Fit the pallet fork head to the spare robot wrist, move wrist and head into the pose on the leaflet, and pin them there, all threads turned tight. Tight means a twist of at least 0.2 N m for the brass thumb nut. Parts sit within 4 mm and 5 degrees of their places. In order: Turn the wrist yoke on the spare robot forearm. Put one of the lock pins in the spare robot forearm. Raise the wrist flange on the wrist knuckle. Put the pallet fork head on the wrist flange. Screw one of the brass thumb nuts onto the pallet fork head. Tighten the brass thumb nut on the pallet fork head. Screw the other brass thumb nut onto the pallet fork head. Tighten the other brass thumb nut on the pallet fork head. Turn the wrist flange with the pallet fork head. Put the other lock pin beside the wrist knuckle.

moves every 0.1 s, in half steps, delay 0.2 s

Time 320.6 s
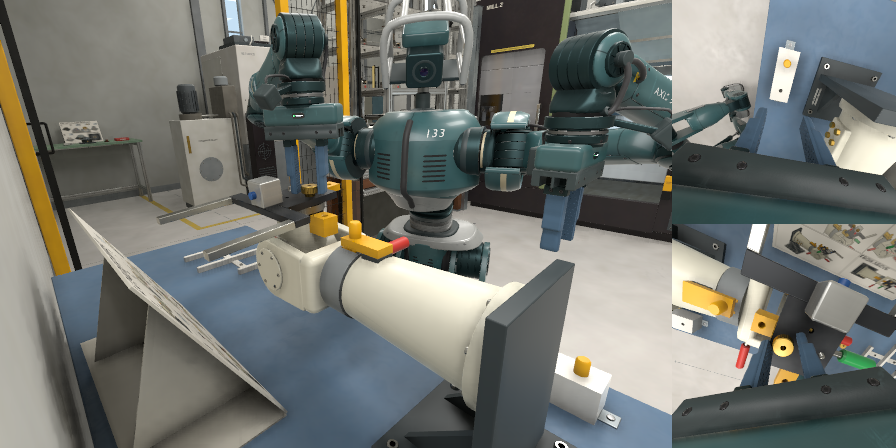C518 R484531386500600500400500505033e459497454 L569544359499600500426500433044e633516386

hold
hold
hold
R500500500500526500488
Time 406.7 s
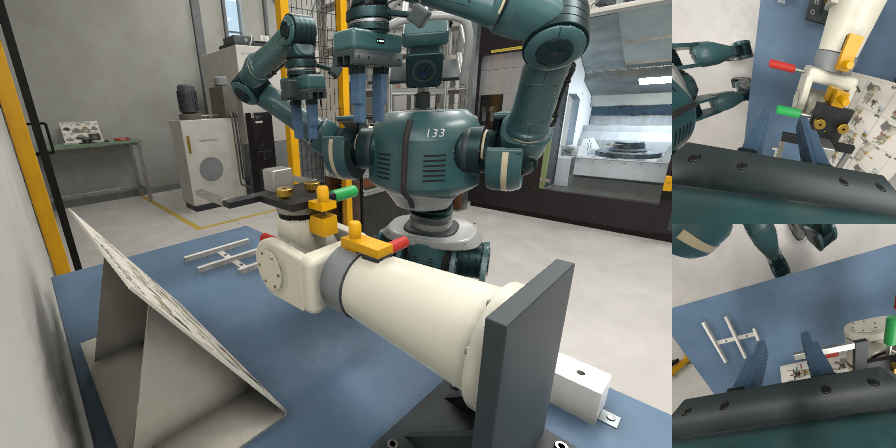C518 R478515457500600501565501424044e437481515 L511504402500600500425500433034e581475401

hold
hold
hold
hold
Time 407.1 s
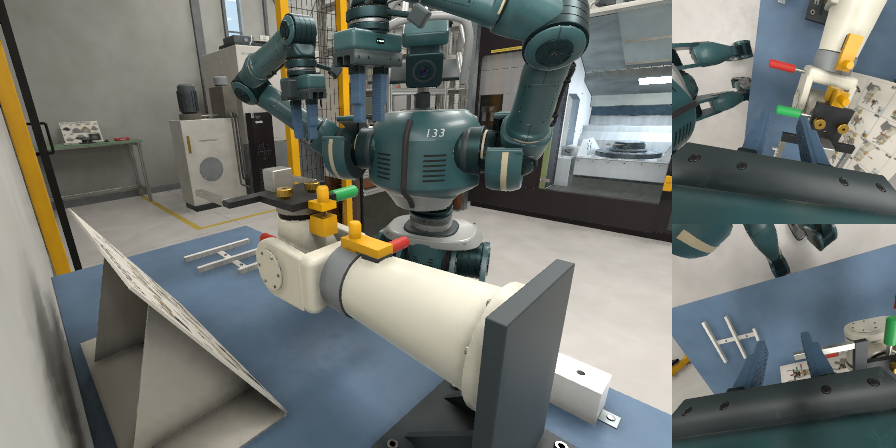C518 R478515457500600501565501424044e437481515 L511504402500600500425500433034e581475401

done
